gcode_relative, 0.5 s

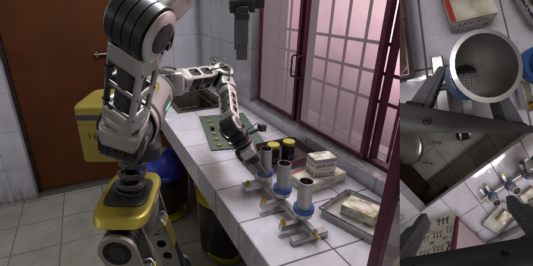R 303 -157 1396, 0 0 -100, 0 100 0, 110. L 406 174 915, 56 2 -83, 3 -100 0, 59. Base. Camera 267 -850 1506, -7 91 -40, 100 6 -4

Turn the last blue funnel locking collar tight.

T2 G91 G1 X0.0 Y2.4 Z-0.3 A0.1 B-0.4 C-25.0 S52.1
